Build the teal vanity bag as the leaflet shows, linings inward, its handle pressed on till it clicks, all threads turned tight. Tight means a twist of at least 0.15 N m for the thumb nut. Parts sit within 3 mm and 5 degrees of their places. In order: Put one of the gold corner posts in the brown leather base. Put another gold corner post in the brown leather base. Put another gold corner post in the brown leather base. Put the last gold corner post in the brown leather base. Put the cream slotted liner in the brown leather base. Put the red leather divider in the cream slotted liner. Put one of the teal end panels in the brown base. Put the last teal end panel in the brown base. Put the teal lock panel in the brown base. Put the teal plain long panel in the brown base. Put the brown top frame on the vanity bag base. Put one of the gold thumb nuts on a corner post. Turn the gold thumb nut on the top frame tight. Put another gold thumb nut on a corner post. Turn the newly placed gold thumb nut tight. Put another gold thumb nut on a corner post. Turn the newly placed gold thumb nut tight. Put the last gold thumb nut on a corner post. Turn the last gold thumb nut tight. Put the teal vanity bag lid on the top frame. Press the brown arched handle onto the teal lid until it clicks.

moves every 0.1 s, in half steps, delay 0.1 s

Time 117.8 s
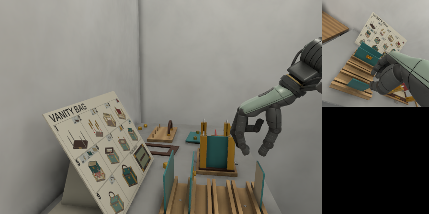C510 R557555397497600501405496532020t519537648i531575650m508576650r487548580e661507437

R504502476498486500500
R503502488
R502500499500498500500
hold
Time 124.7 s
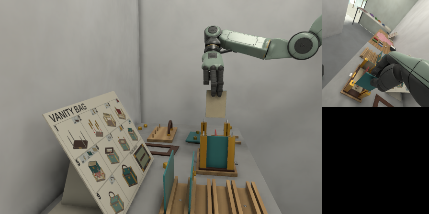C510 R553531489500600495477495403000t519546648i531563650m509565649r486551567e631488486

R499512498499508498500
R499516498
R500518500
R500512500
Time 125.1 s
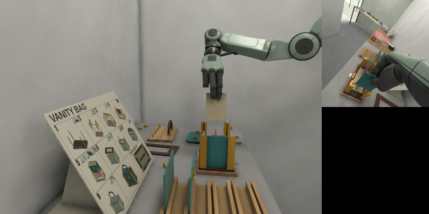C510 R552534488502600494473495404000t519546648i531563650m509565649r486551567e632489486

hold
hold
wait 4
R502500500498500500500
R502502500
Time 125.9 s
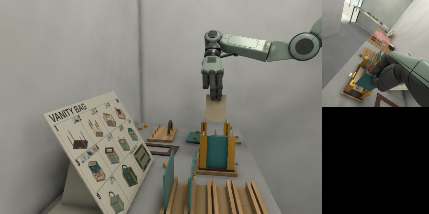C510 R552535488501600494473495404000t519546648i531563650m509565649r486551567e632489486

R500504500
R500504500t503516494i497491496
R500506500
R502508500
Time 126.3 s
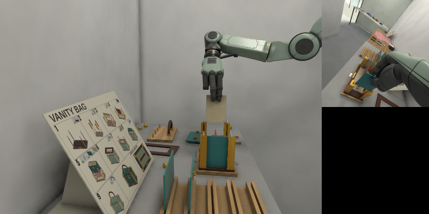C510 R552536488502600493473494404000t519546648i531563650m509565649r486551567e632489486

R502510500
R500510500
hold
hold
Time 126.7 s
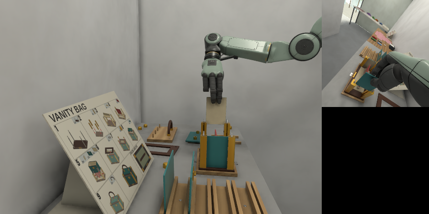C510 R553538488502600493473494404000t519546648i531563650m509565649r486551567e632489486

hold
R500508500
R500520500
R500538500
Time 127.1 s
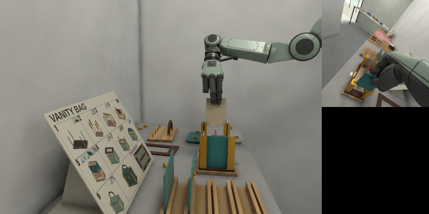C510 R553540488502600493473494404000t519546648i531563650m509565649r486551567e632489486

R500554500
R500562500
R500564500
R502562500
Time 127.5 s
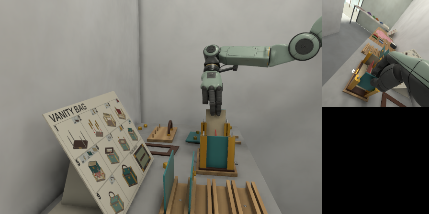C510 R552551488502600493473494404000t519546648i531563650m509565649r486551567e632489486

R502556500
R500540500
R500526500
hold
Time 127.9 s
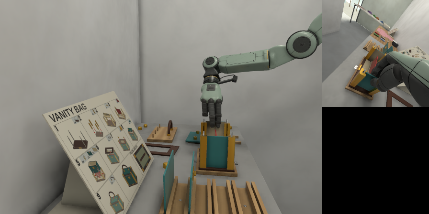C510 R553563488502600493473494404000t519546648i531563650m509565649r486551567e630486487

R500502500
hold
hold
Rt502512496i498493497m499495498
Rt501504499i499498499m500498499
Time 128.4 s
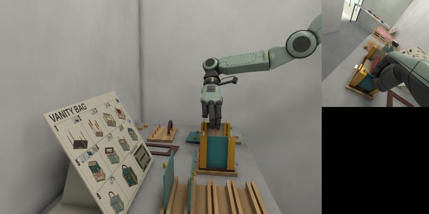C510 R553563489502600493473494404000t519546648i531563650m509565649r486551567e630486487

Rt500499500i500501500m500501500
hold
Rt500499500i500501500m500501500
Rm500501500
Rt500497500i500503500m500503500
Rt500493500i500508500m500507500r500499503
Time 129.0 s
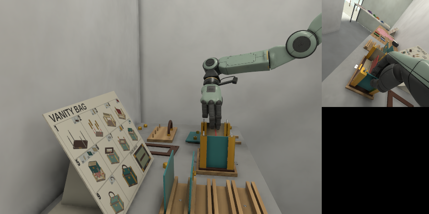C510 R553563489502600493473494404004t519543648i531565650m509567649r486551567e630486487

Rt500492500i500510500m500508500r500499506
Rt500495500r500499507
Rr501499507
Rm499501500r501499506
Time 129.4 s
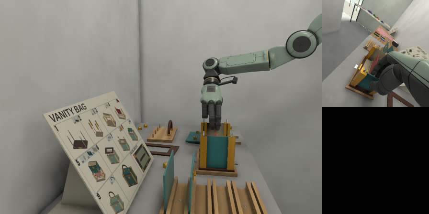C510 R553563488502600493473494404020t519536648i531575650m509575649r486550575e630486487

Rr501499505
R500490500r500499503
R500478500
R500460500
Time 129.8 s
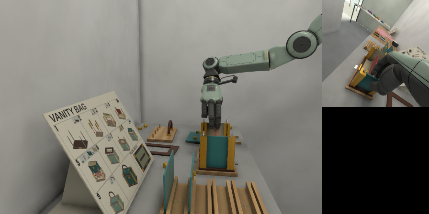C510 R552562489502600493473494404020t519536648i531575650m508576649r487549580e630487487

R499446496500502500500
R490450471500514500500
R480462444500526500500
R473470430502532499500
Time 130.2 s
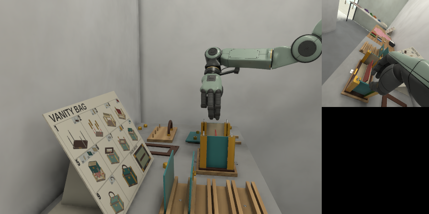C510 R550551483501600494463494407020t519536648i531575650m508576649r487548580e635492482

R471472425502536499500
R471474423500536500500
R471474423500536500500
R471474425500536500500
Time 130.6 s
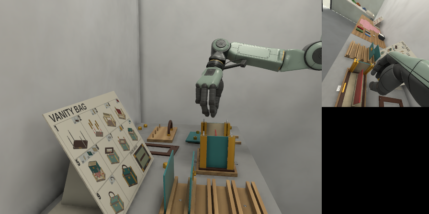C510 R543544466500600495439496421020t519536648i531575650m508576649r487548580e640498472

R471474425502538500500
R471474423502538500500
R471474421500536500500
R473474424500536500500
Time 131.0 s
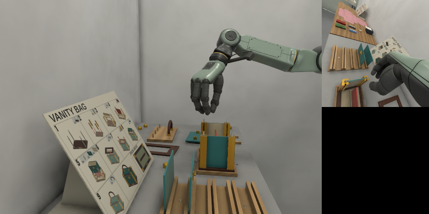C510 R538539451500600496421498439020t519536648i531575650m508576649r487548580e642500465

R471474425502536500500
R471474425502536500500
R471472425501536502500
R471474425501536502500
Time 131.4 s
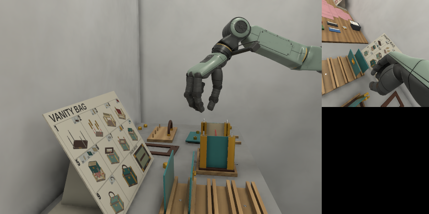C510 R531533434499600498407499463020t519536648i531575650m508576649r487548580e641500456

R473482430500534500500
R482504453500522500500
R492524480500510500500
R499522496500504502500
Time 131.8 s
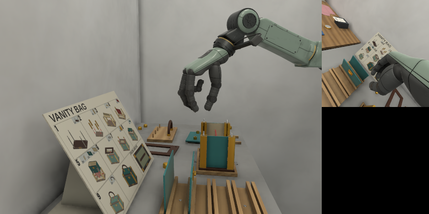C510 R526532421499600499401499483020t519536648i531575650m508576649r487548580e638497447

hold
hold
hold
R500502500
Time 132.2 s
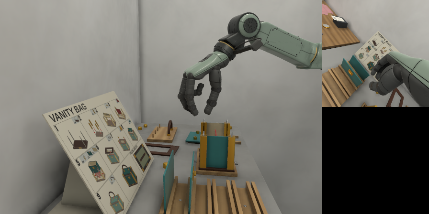C510 R526534421498600499401498484020t519536648i531575650m508576649r487548580e638498447

R500510500e500510500
R500526502e500526500
R501540502e500538500
R500548500e502542500
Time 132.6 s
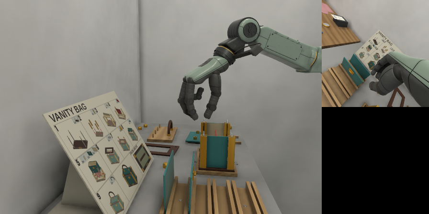C510 R526540421498600499401498484020t519536648i531575650m508576649r487548580e639503447

R500548500e500542500
R500544500e500540500
R500538500e500538500
R500534500e498538500
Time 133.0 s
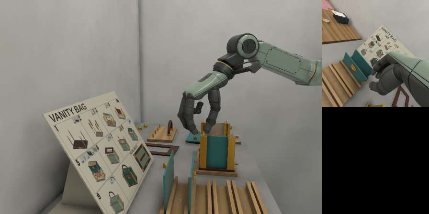C510 R526549421498600499401498484020t519536648i531575650m508576649r487548580e639510447

R500524500e496538499
hold
hold
hold
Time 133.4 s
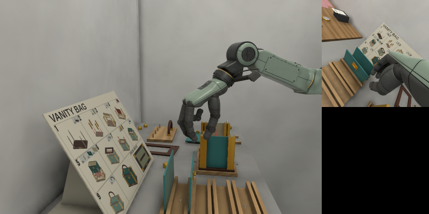C510 R526552421498600499401498484020t519536648i531575650m508576649r487548580e638517447

R502502500
hold
R500502498
R496502491500504500500
R492502480500510500500
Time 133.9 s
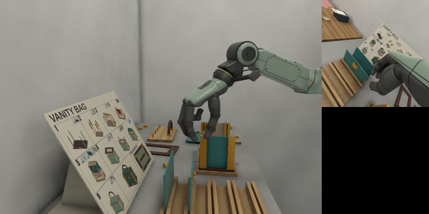C510 R526553421498600498401498484020t519536648i531575650m508576649r487548580e639517447

R488500464502516500500
R483502451502524500500
R479504442500528500500
R477504439500528500500
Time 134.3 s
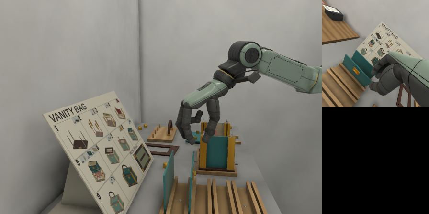C510 R523553412498600499400498500020t519536648i531575650m508576649r487548580e634513439

R479502442501528502500
R483502451501524502500
R487502466502516500500
R492500482500508500500
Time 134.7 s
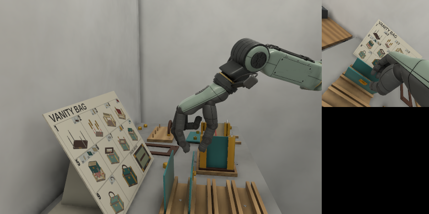C510 R518554400498600500402498519020t519536648i531575650m508576649r487548580e629506430

R497500493
hold
hold
hold
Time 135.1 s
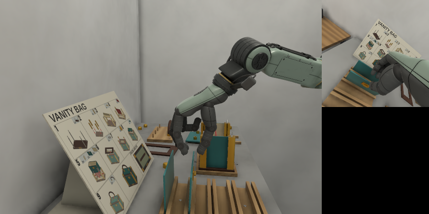C510 R518554399498600500402498521020t519536648i531575650m508576649r487548580e629506430

hold
hold
hold
R500512502500502502500
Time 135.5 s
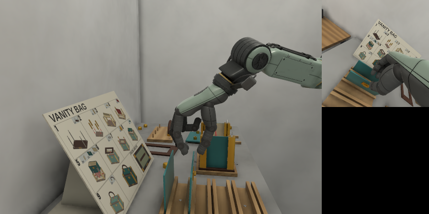C510 R518554399498600500402498521020t519536648i531575650m508576649r487548580e629506430

R500526502501502502500
R500532500
R500530500
R500532500
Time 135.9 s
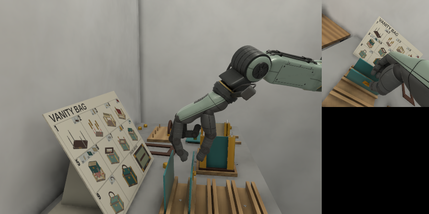C510 R518560399497600501402497522020t519536648i531575650m508576649r487548580e629506430

R500530500
R500516500
R500504500
hold
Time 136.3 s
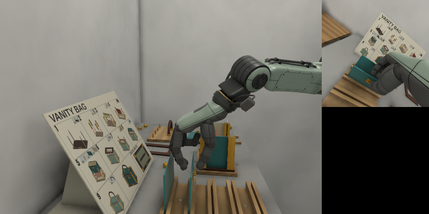C510 R517565399497600501402497522020t519536648i531575650m508576649r487548580e629506430

hold
Rt500502500i500496500m500497500
Rt500504500i500495500m500496500
Ri500495500m500496501
Rt500503501i500494500m500496501
Rt500503501i500494500m500495500
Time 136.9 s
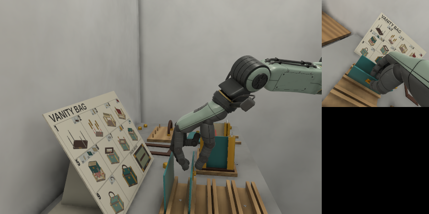C510 R517565399497600501402497522011t519540648i531570650m508571650r487548580e629506430

Rt500504500i500494499m500494499
Rt500506500i500494500m500494500
Rt500506500i500496500m500495500
Rt500501500i500499500m500499500
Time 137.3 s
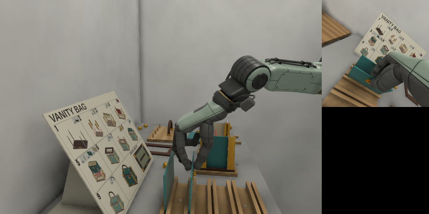C510 R517565399497600501403496522001t519544649i531564651m508565651r487548580e629506430

Rt501507497i499497498m500498498r500500499
Rt502514495i498494497m500495497r500500496
Rt502518493i498492496m499492495
R500492500r500500496
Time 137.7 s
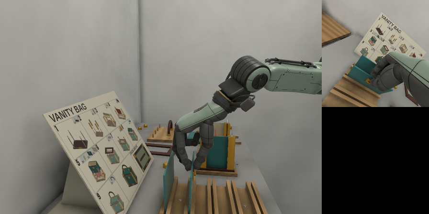C510 R517565399497600501402497522000t519546648i531563650m508564650r487548576e629506430

R502482500t502517494i498491497m499492496r500500497
R502466500r500500497
R500448500r500500497
R500434500r500501497
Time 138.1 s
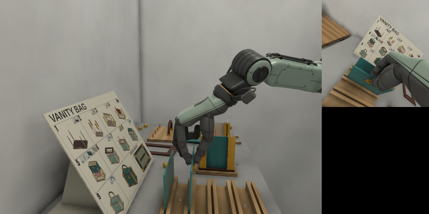C510 R518559399496600501403496522000t519546648i531563650m508564649r487548573e629506430

R501426502
R509426514i498491496r500501497
R521430534
R534438555
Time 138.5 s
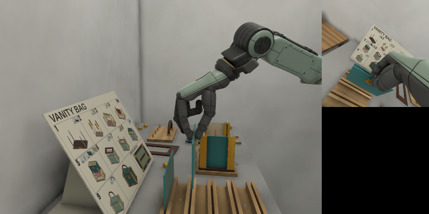C510 R519543401496600501403496522000t519546648i531563650m508564649r487550570e629506430

R543446570r500501498
R549452578
R551456580
R553462580
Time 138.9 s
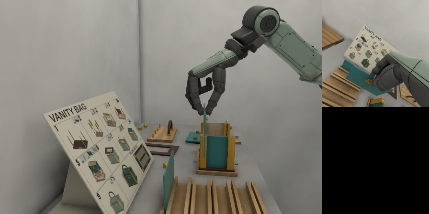C510 R529531416496600501403496522000t519546648i531563650m508564649r487551567e634512437

R552470582
R554478585
R555486587
R557496590501500496500
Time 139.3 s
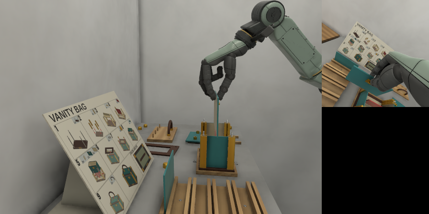C510 R541525434496600501403496522000t519546648i531563650m508564649r487551567e641518445

R555506589
R555514587
R556520585
R548520575
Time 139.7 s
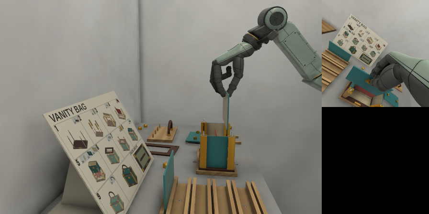C510 R553526454497600501402497522000t519546648i531563650m508564649r487551567e650524454

R535516553
R519510531500502498500
hold
R500502502500500498500
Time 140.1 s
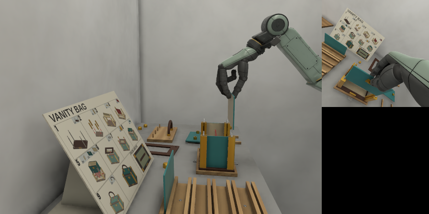C510 R560529464497600501403497522000t519546648i531563650m508564649r487551567e658527458

R500500500
hold
hold
hold
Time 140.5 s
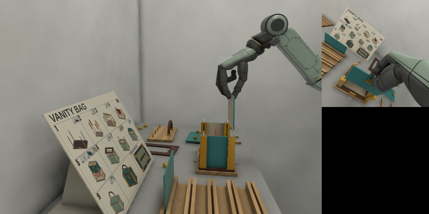C510 R560529464498600501402498522000t519546648i531563650m508564649r487551567e658527458

hold
R500504502499502504500
R501510504501504506500
R501518504501502504500
R501520502
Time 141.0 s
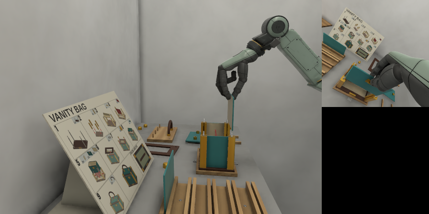C510 R560530465496600501403496524000t519546648i531563650m508564649r487551567e660527458

R500514500
R498504500500500502500
R500500500
hold
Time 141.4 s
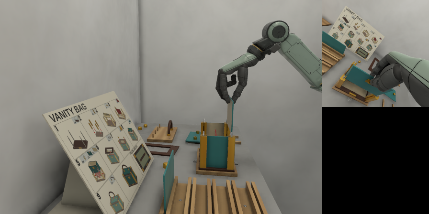C510 R560533465494600501403494523000t519546648i531563650m508564649r487551567e663528458

hold
hold
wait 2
R500500500
R500502500
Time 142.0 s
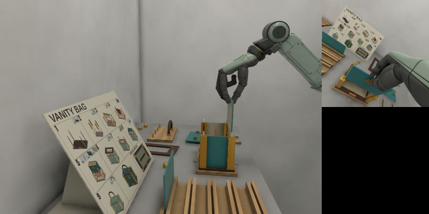C510 R560533465494600501403494523000t519546648i531563650m508564649r487551567e663528458

R500504500
R500508500
R500510500
R500508500
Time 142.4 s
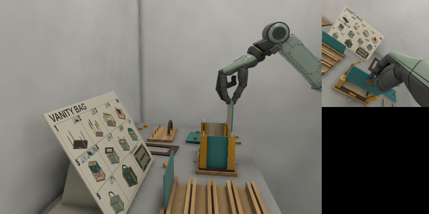C510 R560534465494600501403494523000t519546648i531563650m508564649r487551567e663528458

R500508500
hold
hold
hold
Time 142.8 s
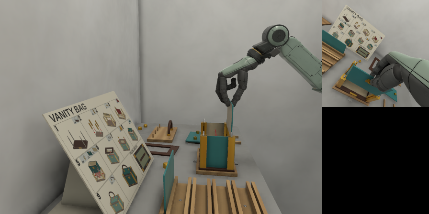C510 R560536465494600501403494523000t519546648i531563650m508564649r487551567e664529458

R500510500
R500522500
R500538500
R500552500
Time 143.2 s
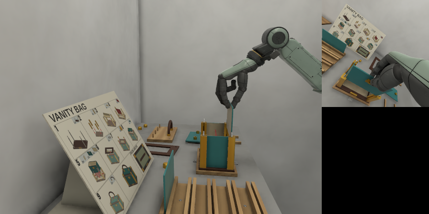C510 R560539465494600501403494523000t519546648i531563650m508564649r487551567e666529458

R502562499
R502564500500500500500
R500562500
R500556500
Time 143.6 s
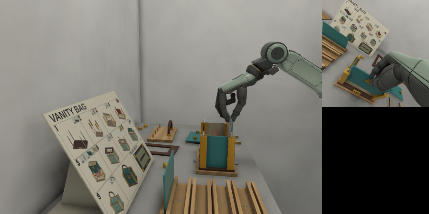C510 R560553465495600501403495523000t519546648i531563650m508564649r487551567e673531458

R500542500t502516495i498490496r500501500
R502526500
R502512500
hold
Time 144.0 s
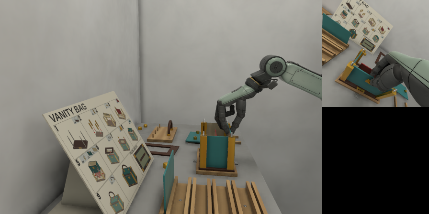C510 R560562465495600501403495523000t519546648i531563650m508564649r487552567e675531458

hold
Rt501512496i497493497m500494498
Rt500504499i499497499m500498499
Rt500499500i501500500m500501500
Ri501501500
Rt500499500m500501500
Ri499501500
Rt500497500i500503500m500503500
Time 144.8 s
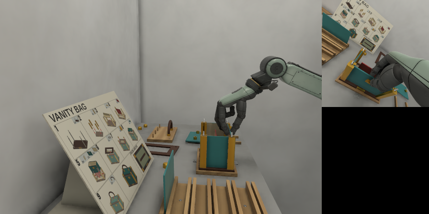C510 R560562465495600501403495523003t519543649i532565650m508566650r487552567e675531458

Rt500493500i500509500m500507500r500499503
Rt500492500i500511500m500509500r500499506
Rt500495500i499508500r500499506
Rr500499507
